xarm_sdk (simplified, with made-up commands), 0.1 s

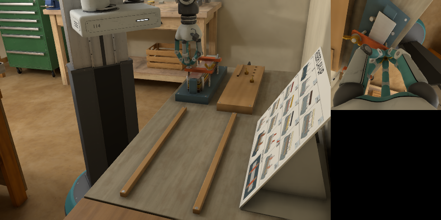R 298 267 99, 0 -1 -100, -93 -37 0, 14, tips 0 -16 142, 10 -6 147, 10 10 145, -10 12 146, -12 -7 147. Camera 1382 -328 491, -82 37 -44, 43 90 -5
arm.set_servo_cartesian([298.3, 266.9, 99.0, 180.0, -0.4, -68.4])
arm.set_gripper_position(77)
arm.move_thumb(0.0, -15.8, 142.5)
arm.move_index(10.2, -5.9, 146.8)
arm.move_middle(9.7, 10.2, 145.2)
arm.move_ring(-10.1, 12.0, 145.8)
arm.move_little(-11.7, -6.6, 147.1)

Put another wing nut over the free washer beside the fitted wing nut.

arm.set_servo_cartesian([298.5, 267.0, 92.2, 180.0, -0.4, -68.4])
arm.set_gripper_position(0)
arm.move_thumb(0.0, -15.0, 142.1)
arm.move_index(-4.3, 1.4, 137.2)
arm.move_middle(0.3, 0.2, 137.8)
arm.move_ring(-1.0, 1.3, 138.1)
arm.move_little(4.0, 1.6, 137.2)
